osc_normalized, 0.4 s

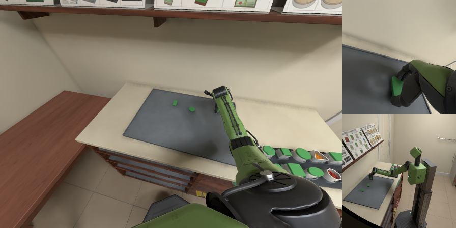R 546 -510 25, -4 -2 -100, 39 -92 0, 45, tips 16 16 124, 24 76 125, 6 76 125, -10 40 63. Base. Head -18 48. Camera 125 -25 592, 64 -21 -74, -31 -95 0

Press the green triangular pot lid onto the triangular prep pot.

[0.073, 0.046, 0.351, -0.035, 0.010, 0.108, 0.38, 0.001, 0.011, -0.007, -0.004, -0.016, -0.007, -0.004, -0.010, -0.003, 0.000, 0.001, -0.026, 0.000, 0.000, 0.000, 0.000, 0.000]
